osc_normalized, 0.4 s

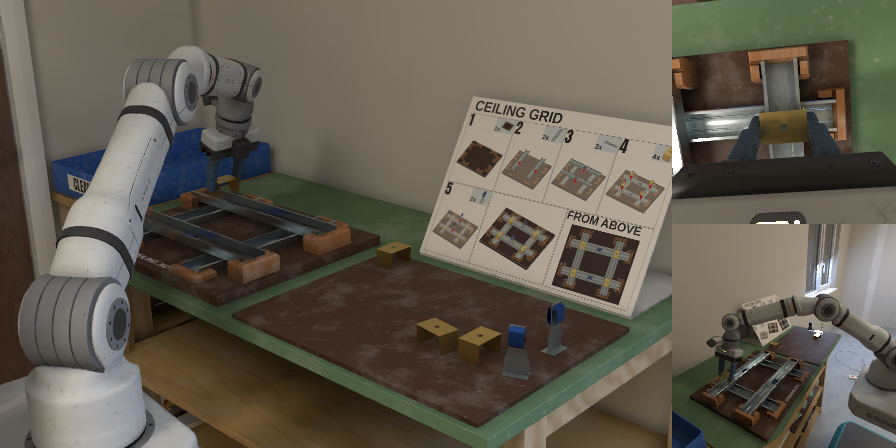R 593 522 935, -3 32 -95, 99 11 0, 51. Camera -336 -1066 1471, 57 75 -33, 79 -61 -3

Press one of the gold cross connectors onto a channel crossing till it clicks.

[-0.002, -0.002, -0.140, 0.000, 0.000, 0.000, 0.26]
